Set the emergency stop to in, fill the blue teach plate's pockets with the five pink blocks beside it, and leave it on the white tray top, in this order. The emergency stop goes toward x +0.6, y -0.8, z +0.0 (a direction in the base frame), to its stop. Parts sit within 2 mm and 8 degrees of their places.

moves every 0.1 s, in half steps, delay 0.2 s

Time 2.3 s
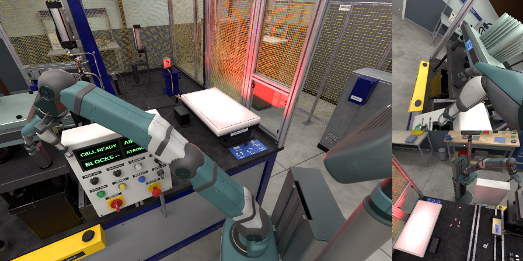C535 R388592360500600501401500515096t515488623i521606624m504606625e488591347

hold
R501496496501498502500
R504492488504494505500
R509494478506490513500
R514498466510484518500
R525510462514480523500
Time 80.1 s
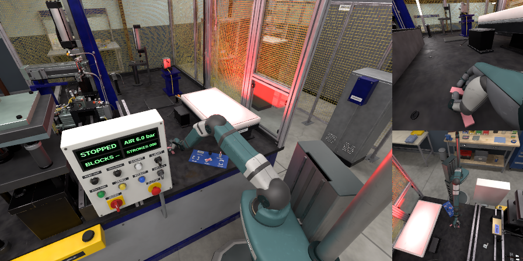C535 R450715505430571510514500599006t517531606i518561608m506543574e518615423

Rt500500499i500499500
Rt500502498i500498498m500500497
Ri500499498
Ri500497499m500500497
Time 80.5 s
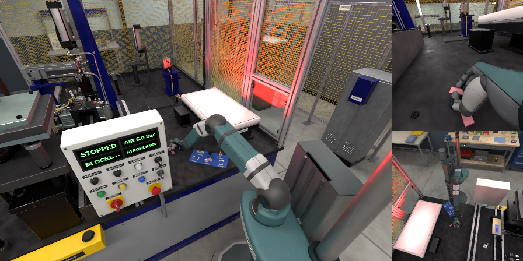C535 R450715505430571510514500599005t518531606i518559608m506543574e518614423

Rt500502500m500500497
hold
Rm500501498
R500500500
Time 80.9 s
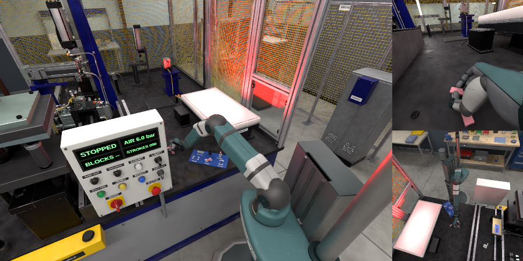C535 R450715505430571510514500599004t518532606i518559608m506543570e518614423

R500494500
R505490496501502502500
R516486490
R533484480501504502500
R551482470499506504500
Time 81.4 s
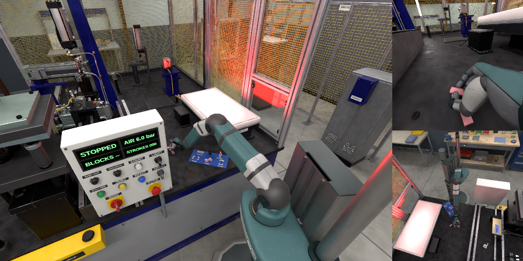C535 R451714504430571510515500599005t518532607i518559608m506544569e519613423

R567484460499508504500
R577484453499510504500
R582484449500510506500
R586486448500512506500
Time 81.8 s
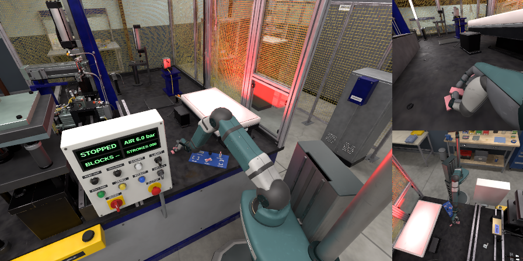C535 R463710498429569514519501598005t518532607i518559608m506544569e523605421

R586492448500512506500t500503498m500500499
R585496446500512506500i501496498
R580500450502512506500m500500498
R571504455501510504500
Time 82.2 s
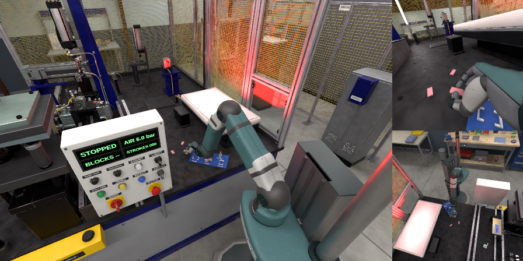C535 R481708487427565520528501596004t518532607i518559608m506544568e530595418

R555510464499508504500
R537514479499506503500
R521512488501504502500i500497498
R509506495t500502499
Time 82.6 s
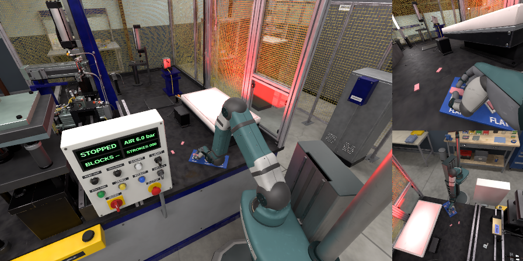C535 R495709478426562526535502594004t518532607i518559609m507544567e534592418

Rm500500501
hold
hold
R494502502497498497500
